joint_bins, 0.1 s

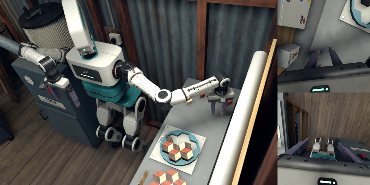R joints 134 3 -95 76 -47 98 -106, 370 42 1174, 0 0 -100, 0 -100 0, 128. L joints 91 62 83 73 -89 -97 75, -15 748 943, 0 -1 -100, 49 -87 1, 46. Torso joints 339. Base. Camera 877 923 2073, -55 -43 -71, -47 87 -16

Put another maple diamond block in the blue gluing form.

128 128 128 128 128 128 128 255 128 138 129 119 129 129 128 91 128 128 128 128
